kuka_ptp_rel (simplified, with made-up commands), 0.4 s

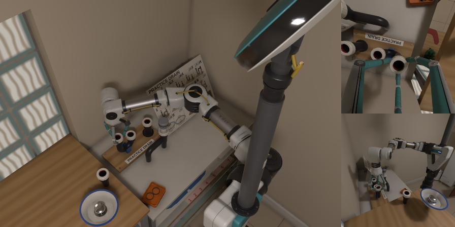R joints 100 12 -100 68 99 -84 -17, 709 -17 172, 0 0 -100, 30 95 0, 46, tips 0 -29 198, 27 16 199, -25 15 199. Torso joints 312. Base. Camera -142 495 1522, 44 -46 -77, -72 -69 0

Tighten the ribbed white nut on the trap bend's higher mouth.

PTP_REL {A1 1.19, A2 -0.47, A3 -2.07, A4 -0.30, A5 1.86, A6 1.11, A7 46.54}
GRIP(31.9)
